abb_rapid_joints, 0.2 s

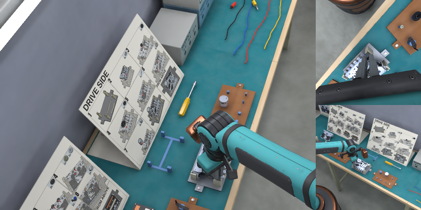R joints 13 -7 120 0 68 3, 545 -108 845, 0 0 -100, 27 96 0, 7. Camera 178 419 2014, 45 -42 -79, -77 -63 -10
MoveAbsJ [12.7,-7.3,119.5,0.1,67.6,2.9], vmax, fine, tool0;
g_MoveTo 6.5;

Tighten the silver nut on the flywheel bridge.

MoveAbsJ [12.2,-7.2,119.4,0.1,67.6,38.0], vmax, fine, tool0;
g_MoveTo 5.9;
